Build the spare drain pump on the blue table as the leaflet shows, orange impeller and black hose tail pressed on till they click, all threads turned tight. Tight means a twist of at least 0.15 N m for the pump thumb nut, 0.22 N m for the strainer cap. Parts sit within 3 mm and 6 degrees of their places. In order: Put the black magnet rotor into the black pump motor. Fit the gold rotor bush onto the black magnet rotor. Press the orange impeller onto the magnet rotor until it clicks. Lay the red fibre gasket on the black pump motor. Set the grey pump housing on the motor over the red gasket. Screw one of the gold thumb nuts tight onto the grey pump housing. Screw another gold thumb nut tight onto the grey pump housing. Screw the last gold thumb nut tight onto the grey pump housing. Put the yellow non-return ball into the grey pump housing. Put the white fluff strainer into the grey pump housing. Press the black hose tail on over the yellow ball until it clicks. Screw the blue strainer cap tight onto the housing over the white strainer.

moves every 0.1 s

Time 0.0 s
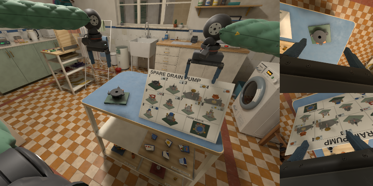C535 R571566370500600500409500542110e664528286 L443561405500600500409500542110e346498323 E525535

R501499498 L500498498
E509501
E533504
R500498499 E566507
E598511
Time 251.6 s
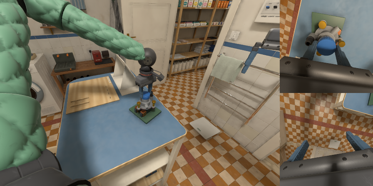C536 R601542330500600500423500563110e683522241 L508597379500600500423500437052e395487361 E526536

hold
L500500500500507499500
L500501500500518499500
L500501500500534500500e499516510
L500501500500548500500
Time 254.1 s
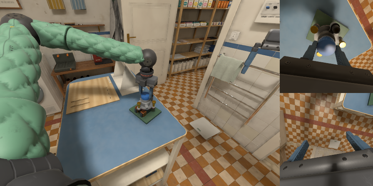C536 R601543330500600500423500563110e683522241 L508598379499600500584501446051e386514370 E526536

L501500499500512500506
hold
L500499499500501499500
hold
hold
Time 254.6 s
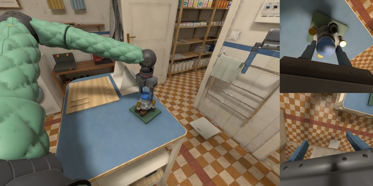C536 R601542330500600500423500563110e683522241 L508599379500600500580500440057e386512369 E526536

hold
hold
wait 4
L500498498
hold
hold
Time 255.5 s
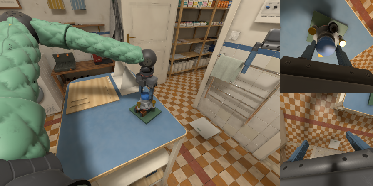C536 R601543330500600500423500563110e683522241 L508598379500600500580500440057e386512369 E526536

hold
L499499499500491500500e510489500
L499499499500479500500
L500498499501464500500
L500499499500452500500e509492501
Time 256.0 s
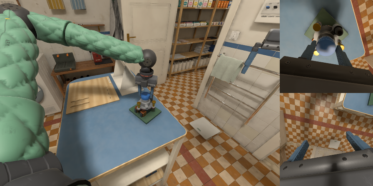C536 R601543330500600500423500563110e683522241 L508599379500600501595500468057e387507368 E526536

L500498499500447500500
L499498499500446500500e510491500
L499498499500445500500
L500498499500445500500e510490500
L500498499500445500500
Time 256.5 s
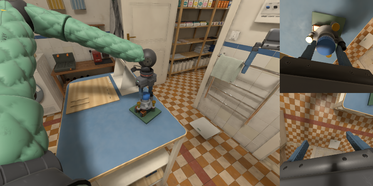C536 R601542330500600500423500563110e683522241 L508598379500600500568500573057e389501366 E526536

L499499499500445500500e511488499
L500498498501446500500e511489500
L500498499500445501500
L499499499500446500500
L499499499501445500500e512487498
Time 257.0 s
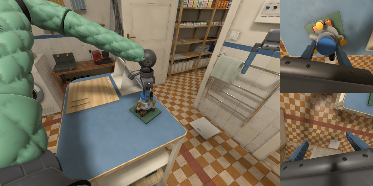C536 R601543330500600500423500563110e683522241 L508599379500600500483500598057e393493364 E526536

L499498499500445500500
L500498499500446500500
L500498499501444500500
L500498499501445500500e516484496
L499498499500445500500
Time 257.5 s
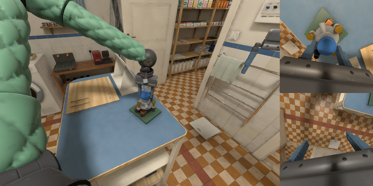C536 R601543330500600500423500563110e683522241 L508598379499600500403499524057e398482360 E526536

L499498499500445499500
L499499499501447500500e518484496
L499499499500460500500e506502504
L499499499500476500491e496517511
L499499500500489500500
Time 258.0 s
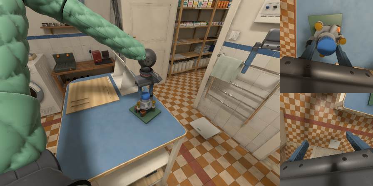C536 R601542330500600500423500563110e683522241 L507598379499600500412499453052e400479358 E526536

hold
hold
hold
L500499500501500500495
hold
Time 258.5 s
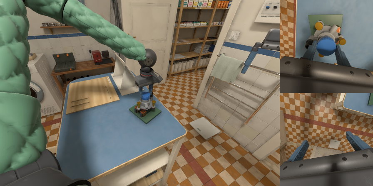C536 R601542330500600500423500563110e683522241 L508598379499600500413499451052e401479358 E526536

hold
L500499500500516499500e489527515
L500499500500532499500e484537518
L500499500499544499500
L500499500500551499500
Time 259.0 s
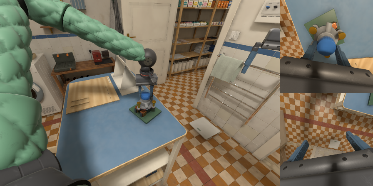C536 R601542330500600500423500563110e683522241 L508598379500600499400500500051e395488362 E526536

L501499500500556500500e496521512
L501499500500555500500
L501499500500553499500e501510506
L501499500500552499500
L501499500500553499500
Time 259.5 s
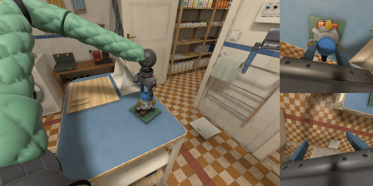C536 R601542330500600500423500563110e683522241 L507598379499600500446499584051e392495365 E526536

L501499499500555499500e498518509
L501499499499556499500
L501499499499556500500
L501499499499556500500e500516508
L501499499499557500500
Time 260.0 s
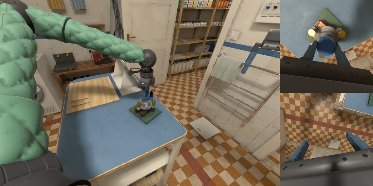C536 R601543330500600500423500563110e683522241 L507599379499600501535500594051e389502367 E526536

L501499499499556500500
L501499498499556500500e500514507
L501499498499556500500
L501499498499556500500e502513507
L501499498499556500500
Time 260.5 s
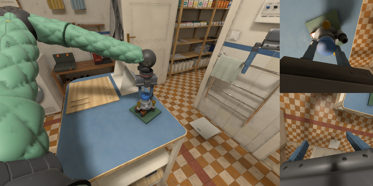C536 R601543330500600500423500563110e683522241 L508599379500600500600500506051e387509368 E526536

L501499498499555501500
L501499498500549500500e508496502
L501499498500541500510e513481498
L500499498500525500506e513479497
L500499498500509500500
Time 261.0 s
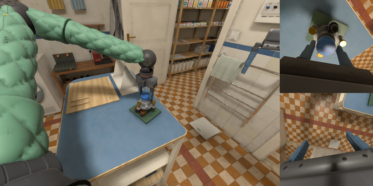C536 R601543330500600500423500563110e683522241 L508599379500600500580500440061e388504367 E526536

hold
hold
L499498500
hold
hold
hold
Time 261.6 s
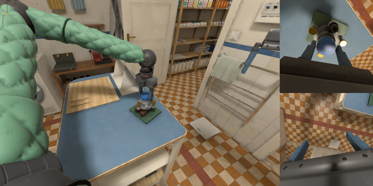C536 R601543330500600500423500563110e683522241 L508599379500600500580500440057e389503367 E526536

L500499499500487500500
L500499499500472500500
L500498499501459500500e508494501
L499498499501450500500
L499499499500446500500
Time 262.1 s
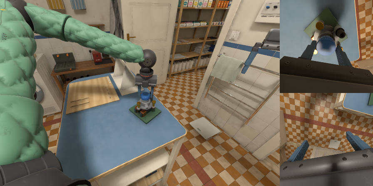C536 R601543330500600500423500563110e683522241 L508599379500600500600500494057e390499366 E526536

L500498499500445500500
L500498499500446500500e512487499
L500499499500446500500
L500499499500445500500e513488499
L500498499501446500500
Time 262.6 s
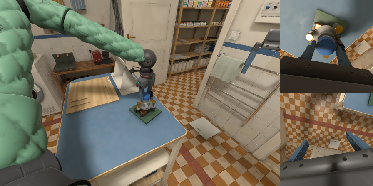C536 R601543330500600500423500563110e683522241 L508599379500600500555500584057e394491363 E526536

L499498499500445500500
L499498498500445500500
L499499499500445500500e517484497
L500499499500444500500
L500498499500442500500
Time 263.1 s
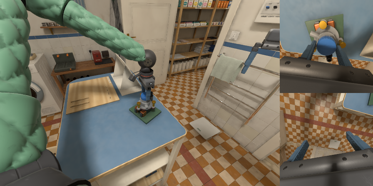C536 R601543330500600500423500563110e683522241 L508599379500600500455500589057e400480359 E526536

L499498499501442500500
L499498499501442500500
L499498499500443500500
L499498499500443500500
L499499499500445500500e519489496
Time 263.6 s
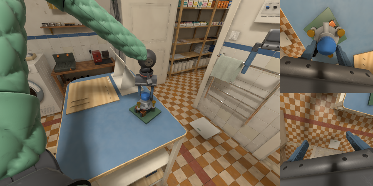C536 R601543330500600500423500563110e683522241 L508599379500600500400500500057e412465351 E526536

L500499499500450500500e504505506
L499499500500459500500e491518514
L498499500501473500491e488521515
L498499500501487499500
L499499499500497499500
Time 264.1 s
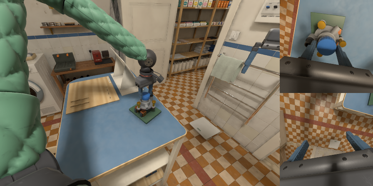C536 R601542330500600499423500563110e683522241 L508599379500600500420500440056e408469353 E526536

hold
hold
L501498498500500500500
L501498498500500500495
hold
hold
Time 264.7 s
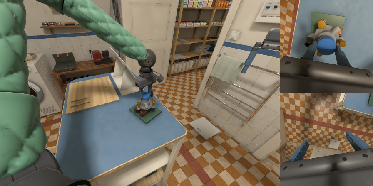C536 R601542330500600500423500563110e683522241 L508599379500600500421500439051e408469353 E526536

L501498498500510500500e491522516
L501499498500522500500e477542525
L501499498499535500500e476546525
L501499498499547500500
L501499498499552499500
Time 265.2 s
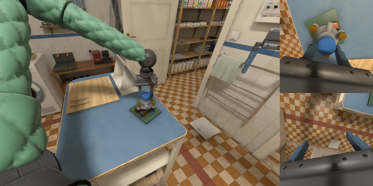C536 R601542330500600499423500563110e683522241 L508599379499600501400499495052e397484360 E526536

L501499498499555500500
L501499498499556500500e494524513
L500499498499555500500
L500499498499553500500
L500499498499552500500e502510507
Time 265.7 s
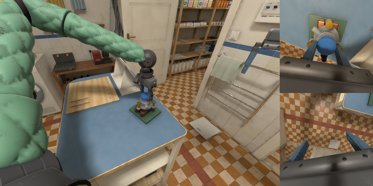C536 R601542330500600500423500563110e683522241 L508599379500600500444499583051e392494364 E526536

L500499498499551500500
L500499498499552500500
L500499498499555500500
L499499499499555500500e498518508
L499499499499555500500
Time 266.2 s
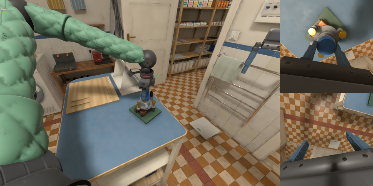C536 R601542330500600500423500563110e683522241 L508599379500600501532499595052e390500366 E526536

L500499499499555500500
L500499499499554500500e501515508
L500499499499554501500
L500499500499545501500e506501504
L500499500500532501500e510491501
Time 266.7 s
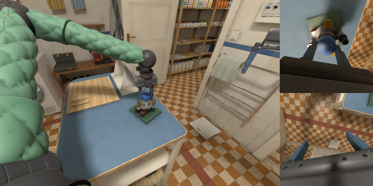C536 R601542330500600500423500563110e683522241 L508599379500600500598500521052e388505367 E526536

L500499500500526501500
L500499500500525501500
L500499500500526500500
L501499500500526500500
L501499500501526500500e507498503
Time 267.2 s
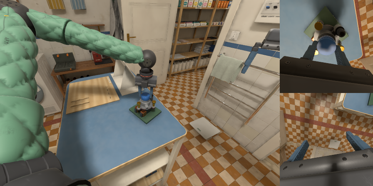C536 R601542330500600500423500563110e683522241 L508599379500600499597500477051e388505367 E526536

L501499500501525500500
L501499499500519500500
hold
hold
L500498499500500500500
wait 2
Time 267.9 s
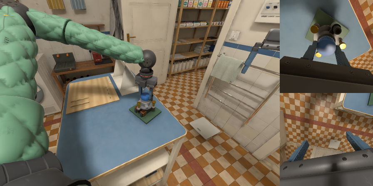C536 R601542330500600500423500563110e683522241 L508599379500600500588500453051e388504367 E526536

hold
hold
L500498499500500500510
L500498499500500500507
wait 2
L500496498
L500490498
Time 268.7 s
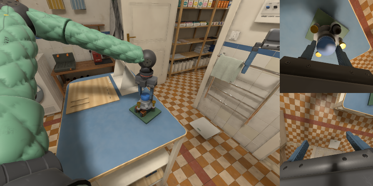C536 R601542330500600500423500563110e683522241 L508599379500600500588500453058e388504367 E526536

L500480498501501500500
L500470498
L499464492
L499463483e497490493
L498469474500500500540e498491494
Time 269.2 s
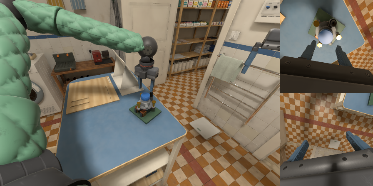C536 R601542330500600500423500563110e683522241 L507585377500600501588500452058e385498362 E526536

L497475467499500500540e499490494
L496481464500500500540e500491494
L496488463500500500526e501493496
L497492468e503494498
L498495476e504496500
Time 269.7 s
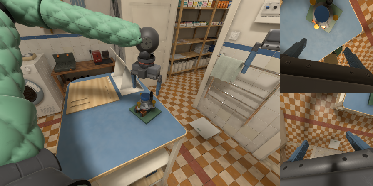C536 R601543330500600500423500563110e683522242 L506575358500600501588500452110e383493358 E526536

L499497486
hold
hold
hold
L499499499
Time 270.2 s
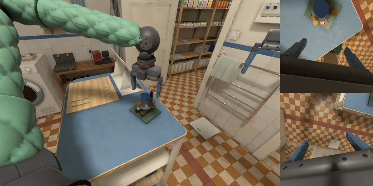C536 R601543330500600500423500563110e683522241 L506574354500600500588500452110e383492358 E526536

hold
hold
hold
hold
hold
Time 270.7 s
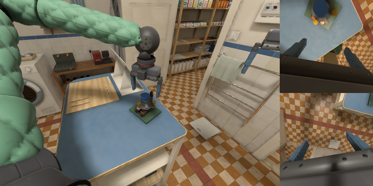C536 R601543330500600500423500563110e683522241 L506575354500600500588500452110e383492358 E526536

hold
hold
hold
hold
hold
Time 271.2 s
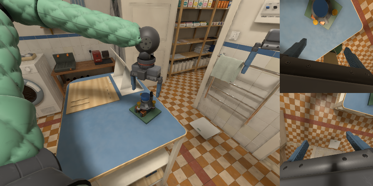C536 R601543330500600500423500563110e683522241 L506575354500600500588500452110e383492358 E526536

done
